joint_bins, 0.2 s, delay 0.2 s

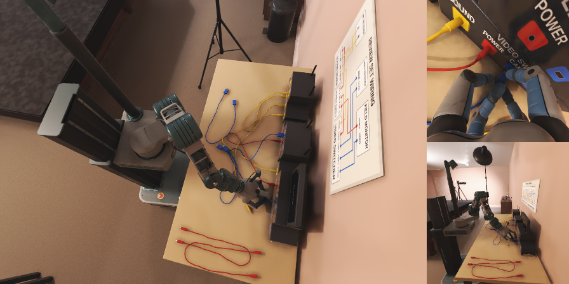R joints -39 91 45 110 -29 -8 50, 616 -183 20, 68 -10 -73, -13 -99 1, 23, tips 0 -22 157, 36 0 158, 0 19 157, 7 0 143. Torso joints 572. Base. Camera 506 -336 1064, -13 36 -92, 99 11 -10

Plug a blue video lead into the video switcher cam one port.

128 128 128 128 128 128 128 46 128 128 128 124 128 127 128 128 128 128 128 128 128 128 128 128
